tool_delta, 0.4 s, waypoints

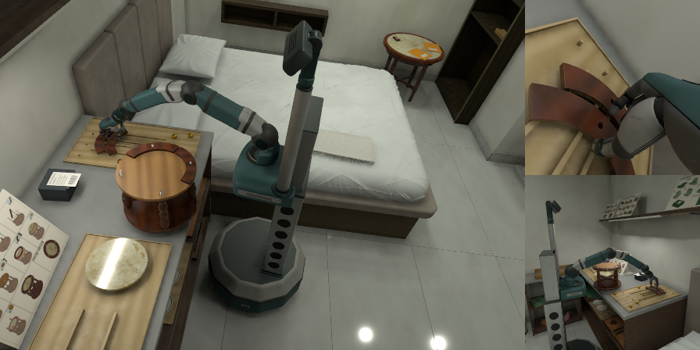R -606 1221 1399, 2 99 15, -100 0 8, 28, tips 15 17 124, 15 77 125, 6 44 75. Base. Camera 2048, 8 71 70, 99 -11 0

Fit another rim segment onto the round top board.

R503500518500500500501t500499500i500501500m500500500 B500500500
